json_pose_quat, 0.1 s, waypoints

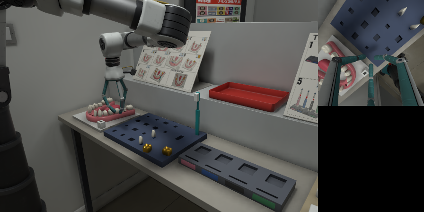R 394 -221 88, 4 0 -100, -98 17 -4, 26, tips 0 -24 200, 15 8 199, -15 9 199. Base. Camera -445 -721 466, 88 32 -36, 33 -94 -3
{"arm": {"position": [0.394, -0.221, 0.088], "rotation": [0.016, -0.644, 0.765, -0.013], "gripper": 0.026, "thumb": [0.000, -0.024, 0.200], "index": [0.015, 0.008, 0.199], "middle": [-0.015, 0.009, 0.199]}, "base": [0.000, 0.000, 0.000]}

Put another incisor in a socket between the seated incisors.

{"arm": {"position": [0.363, -0.330, 0.088], "rotation": [0.010, -0.622, 0.783, -0.009], "gripper": 0.027, "index": [0.015, 0.009, 0.199]}, "base": [0.000, 0.001, -0.001]}
